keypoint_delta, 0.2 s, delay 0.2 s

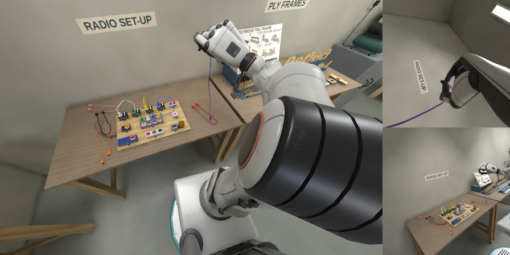R 41 228 584, -47 21 86, -68 -70 -21, 0, tips 25 51 154, 26 81 156, 9 64 89, -15 61 79, -31 59 72. Base. Camera 715, 0 81 59, 100 0 0

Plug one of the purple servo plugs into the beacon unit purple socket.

R473542506503596442498600450t501507496i502494497m500500500r500500500l501499501 B500500500
